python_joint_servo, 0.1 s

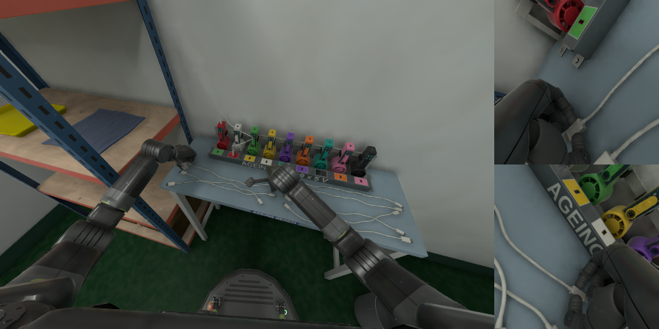R joints 31 17 -45 104 5 -85 37, 484 -77 -4, 2 -10 -99, 99 14 1, 0, tips 18 36 106, 19 58 107, 7 44 73, -10 40 65, -21 39 59. L joints 34 36 -26 84 39 -61 -12, 578 307 -4, 10 18 -98, -90 44 -1, 4, tips 17 -32 106, 18 -60 106, 7 -43 73, -10 -40 65, -21 -39 59. Torso joints 292. Base. Camera 91 5 580, 65 4 -76, 5 -100 0
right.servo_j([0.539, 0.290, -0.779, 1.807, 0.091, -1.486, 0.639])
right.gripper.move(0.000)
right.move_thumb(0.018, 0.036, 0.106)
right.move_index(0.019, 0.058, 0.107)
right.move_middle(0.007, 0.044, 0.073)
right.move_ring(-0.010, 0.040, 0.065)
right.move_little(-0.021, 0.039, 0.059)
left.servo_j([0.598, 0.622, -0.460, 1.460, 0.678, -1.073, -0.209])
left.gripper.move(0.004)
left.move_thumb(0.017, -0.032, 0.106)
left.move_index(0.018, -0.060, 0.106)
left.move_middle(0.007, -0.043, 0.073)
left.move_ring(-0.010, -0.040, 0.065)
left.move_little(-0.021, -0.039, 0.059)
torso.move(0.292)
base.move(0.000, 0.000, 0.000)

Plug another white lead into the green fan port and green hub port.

right.servo_j([0.537, 0.290, -0.781, 1.804, 0.093, -1.487, 0.638])
right.move_thumb(0.020, 0.052, 0.096)
right.move_index(0.021, 0.043, 0.098)
right.move_middle(0.007, 0.044, 0.070)
right.move_ring(-0.010, 0.040, 0.062)
right.move_little(-0.020, 0.039, 0.056)
left.servo_j([0.597, 0.622, -0.461, 1.458, 0.678, -1.073, -0.211])
left.gripper.move(0.000)
left.move_thumb(0.019, -0.049, 0.097)
left.move_index(0.021, -0.045, 0.098)
left.move_middle(0.007, -0.043, 0.070)
left.move_ring(-0.010, -0.040, 0.063)
left.move_little(-0.021, -0.039, 0.057)
